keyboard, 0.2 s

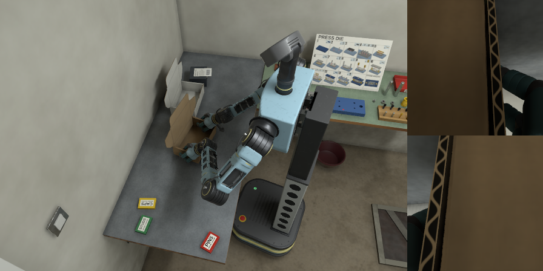R -103 1415 1163, -64 70 32, -44 0 -90, 5, tips 19 -14 128, 19 7 125, -19 6 129, -19 -14 128. L -192 1416 961, -62 72 30, -43 1 -90, 5, tips 19 12 128, 19 -9 126, -19 -8 129, -19 12 129. Base. Camera 1462, -5 79 61, 100 6 0

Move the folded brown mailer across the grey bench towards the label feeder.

R> a7 f10 s1 x5 L> a5 f10 s2 q1 x5
